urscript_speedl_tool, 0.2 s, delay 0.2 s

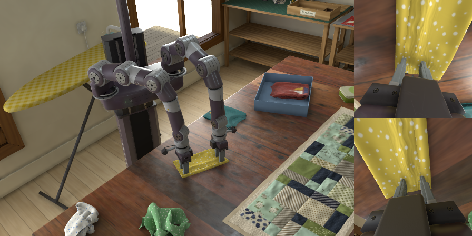R -65 1198 1306, 0 100 -1, 35 -1 -94, 35. L 119 1198 1379, 0 100 0, -35 0 94, 34. Base. Camera 1214, -5 56 83, 100 9 0

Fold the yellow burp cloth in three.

speedl(in_tool([0.001, 0.019, -0.030, 0.00, 0.00, 0.00]), a=5) # right
rq_move(142) # right
speedl(in_tool([-0.005, -0.022, -0.035, 0.00, 0.00, 0.00]), a=5) # left
rq_move(140) # left
set_base([0.000, 0.000, 0.00])
